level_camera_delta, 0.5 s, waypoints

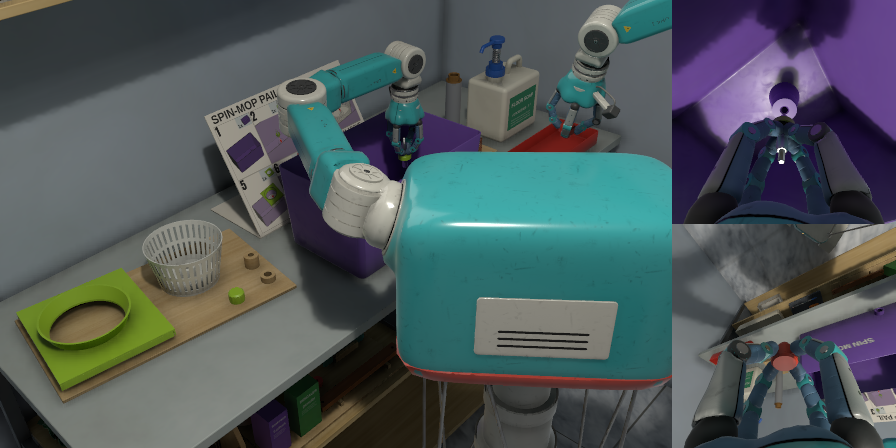R 409 652 1279, -9 96 27, -89 -20 41, 21, tips 0 -17 122, 18 0 123, 0 17 122, -16 0 122. L 113 800 1493, 0 100 1, 55 -1 83, 6, tips 0 8 122, 10 0 122, 0 -11 122, -9 0 122. Base. Camera 961, -3 55 83, 100 5 0

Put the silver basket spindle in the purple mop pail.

R500500500500500500485t501528480i460497465m505464470r533497475 L502528494499500500494t501482487i473497480m502530476r528497477 B500500500
